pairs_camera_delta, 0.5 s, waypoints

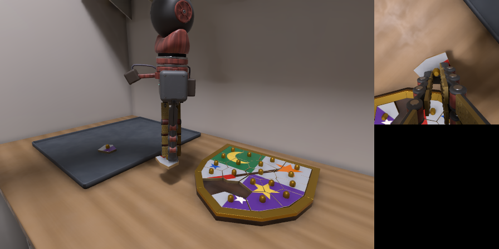R -35 60 444, -3 95 30, -17 -30 94, 10. Base. Camera 265, 1 -96 -29

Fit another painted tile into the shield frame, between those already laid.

position x=+99 y=+34 z=-34 rotation rx=-0.9 ry=+23.5 rz=+6.7 grip=-10 | base forward=+0 left=+0 turn_left=+0.0
